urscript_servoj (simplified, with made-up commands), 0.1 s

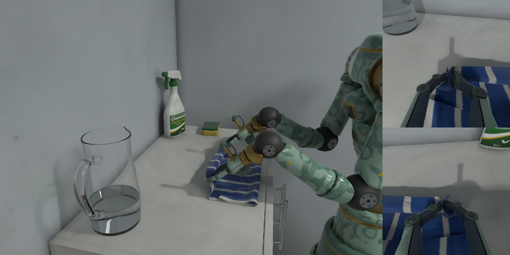R joints 20 -4 -32 105 -21 -74 119, 463 -2 49, 79 2 -61, 3 -100 0, 0, tips 0 -8 94, 0 1 95. L joints 12 4 9 116 9 -72 84, 460 227 50, 79 1 -61, 1 -100 0, 0, tips 0 9 95, 0 -1 96. Torso joints 379. Camera 331 870 415, 26 -91 -33, -96 -27 -1
right: servoj([0.3442, -0.0750, -0.5518, 1.8379, -0.3703, -1.2998, 2.0765])
right: rq_move(255)
right: set_thumb([0.000, -0.008, 0.094])
right: set_index([0.000, 0.001, 0.095])
left: servoj([0.2043, 0.0741, 0.1610, 2.0216, 0.1616, -1.2486, 1.4632])
left: rq_move(255)
left: set_thumb([0.000, 0.009, 0.095])
left: set_index([0.000, -0.001, 0.096])
set_torso([0.379])

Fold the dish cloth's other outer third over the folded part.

right: servoj([0.2258, -0.0354, -0.6084, 1.9045, -0.5340, -1.1386, 2.1728])
right: set_thumb([0.000, 0.022, 0.067])
right: set_index([0.000, -0.033, 0.047])
left: servoj([0.0619, 0.0521, 0.1808, 2.0933, 0.1962, -1.0232, 1.4287])
left: set_thumb([0.000, -0.024, 0.065])
left: set_index([0.000, 0.034, 0.043])
